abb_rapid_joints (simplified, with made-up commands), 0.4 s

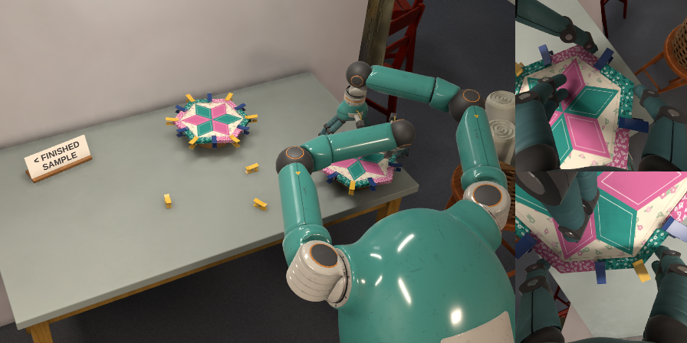R joints 124 62 -80 81 101 -91 -31, 600 -185 869, 1 1 -100, 21 98 1, 126, tips 0 -82 141, 12 81 142, -12 82 142. L joints 126 11 -71 85 54 -85 154, 508 -239 881, 57 -26 -78, -55 -82 -13, 98, tips 0 58 146, 12 -57 147, -12 -57 147. Torso joints 323. Base. Camera -693 833 2182, 65 -36 -67, -45 -89 5
T_ROB_R: MoveAbsJ [123.7,61.6,-79.9,81.4,101.0,-91.4,-30.6], v10, fine, tool0;
T_ROB_R: g_MoveTo 126.1;
T_ROB_R: Set_thumb [0.0,-82.2,141.3];
T_ROB_R: Set_index [11.5,81.3,142.1];
T_ROB_R: Set_middle [-11.5,81.9,141.8];
T_ROB_L: MoveAbsJ [126.2,11.5,-70.9,84.8,54.1,-84.8,154.5], v10, fine, tool0;
T_ROB_L: g_MoveTo 98.2;
T_ROB_L: Set_thumb [0.0,58.2,145.6];
T_ROB_L: Set_index [11.5,-56.9,146.5];
T_ROB_L: Set_middle [-11.5,-57.3,146.6];
Set_torso [322.6];
Set_base [0.0,0.0,0.0];

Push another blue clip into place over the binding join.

T_ROB_R: MoveAbsJ [123.8,61.6,-79.9,81.2,101.1,-91.5,-30.9], v10, fine, tool0;
T_ROB_R: Set_thumb [0.0,-72.6,145.7];
T_ROB_R: Set_index [11.5,74.9,145.2];
T_ROB_R: Set_middle [-11.5,74.8,145.2];
T_ROB_L: MoveAbsJ [124.4,12.2,-70.7,85.0,54.2,-82.8,154.8], v20, fine, tool0;
T_ROB_L: g_MoveTo 95.3;
T_ROB_L: Set_thumb [0.0,58.0,145.7];
T_ROB_L: Set_index [11.5,-57.1,146.3];
T_ROB_L: Set_middle [-11.5,-51.2,149.0];
Set_base [0.1,0.0,0.0];
